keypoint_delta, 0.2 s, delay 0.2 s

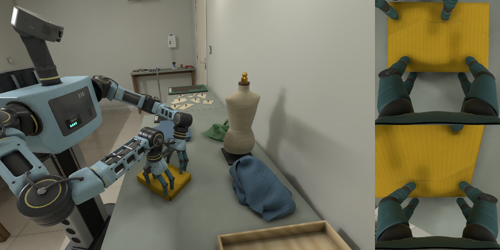R -145 519 506, 0 100 0, 79 0 -61, 80, tips 18 -48 131, 19 48 131, -19 48 131, -19 -48 131. L -99 526 625, -26 90 -36, -80 0 60, 104, tips 19 60 132, 19 -60 132, -19 -52 134, -19 52 134. Base. Camera 564, -3 45 89, 100 6 0

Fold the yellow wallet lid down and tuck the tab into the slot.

R501500500503501497496501503t500500500i500500500m500500500r500500500 L500501500503501499496502504t499501500i500501501m500493499r500507499 B500500500
